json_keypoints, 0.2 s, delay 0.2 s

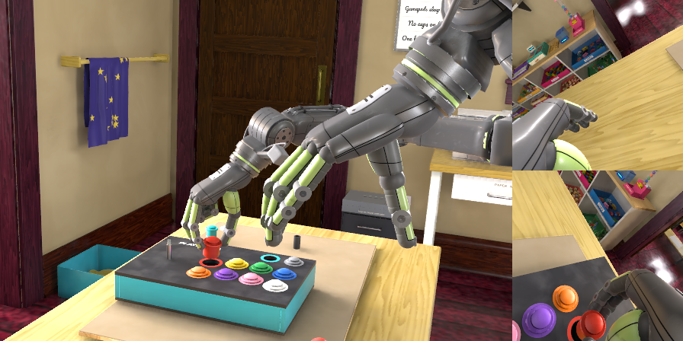R 603 -192 106, -1 1 -100, 94 35 0, 26, tips 14 27 124, 23 69 125, 6 66 125, -10 42 56, -22 42 51. L 423 267 293, 0 0 -100, -100 0 0, 96, tips 15 12 123, 21 -106 124, 4 -106 125, -13 -107 122, -28 -104 102. Base. Camera 469 773 461, 6 -97 -23, -100 -8 5
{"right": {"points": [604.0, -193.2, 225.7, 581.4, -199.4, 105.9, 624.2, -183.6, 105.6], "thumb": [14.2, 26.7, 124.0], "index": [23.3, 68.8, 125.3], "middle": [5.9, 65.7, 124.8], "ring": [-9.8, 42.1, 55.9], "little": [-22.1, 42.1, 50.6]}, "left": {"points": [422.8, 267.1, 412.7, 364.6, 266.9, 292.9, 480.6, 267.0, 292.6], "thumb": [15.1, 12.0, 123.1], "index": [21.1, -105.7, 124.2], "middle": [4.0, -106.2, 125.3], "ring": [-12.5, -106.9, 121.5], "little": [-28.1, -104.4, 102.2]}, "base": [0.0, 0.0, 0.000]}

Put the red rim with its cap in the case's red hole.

{"right": {"points": [613.1, -213.6, 221.6, 589.4, -200.3, 103.7, 618.5, -189.6, 103.1], "thumb": [16.0, 38.7, 120.4], "index": [22.5, 61.9, 123.8], "middle": [6.4, 61.3, 122.8], "ring": [-9.9, 41.9, 56.2], "little": [-21.8, 42.2, 50.5]}, "left": {"points": [423.3, 267.0, 412.6, 364.8, 266.8, 292.8, 480.8, 266.8, 292.4]}}
